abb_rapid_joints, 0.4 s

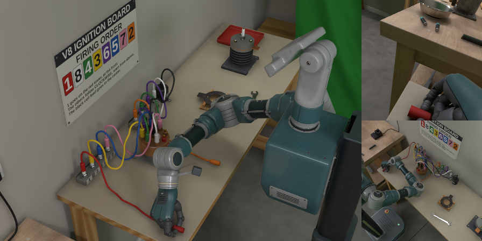R joints 60 14 -82 101 86 -60 -7, 318 190 -1, -36 0 -93, -3 100 1, 2, tips 18 34 105, 18 58 107, 7 43 64, -10 40 58, -21 40 52. Torso joints 673. Base. Camera -128 1003 1209, 36 -68 -64, -88 -48 0
MoveAbsJ [59.6,14.0,-82.3,100.8,86.5,-60.4,-6.9], vmax, fine, tool0;
g_MoveTo 1.7;
Set_thumb [18.0,34.0,105.5];
Set_index [18.3,58.2,107.4];
Set_middle [6.6,43.2,64.3];
Set_ring [-10.0,40.2,57.9];
Set_little [-21.4,40.0,52.4];
Set_torso [673.5];
Set_base [0.0,0.0,0.0];

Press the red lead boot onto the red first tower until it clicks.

MoveAbsJ [62.3,20.4,-79.9,110.1,84.1,-58.0,-9.2], vmax, fine, tool0;
g_MoveTo 0.0;
Set_thumb [19.8,48.4,97.9];
Set_index [21.3,42.3,98.4];
Set_middle [6.6,44.1,62.7];
Set_ring [-9.9,41.5,56.7];
Set_little [-21.2,40.8,51.6];
Set_torso [674.3];
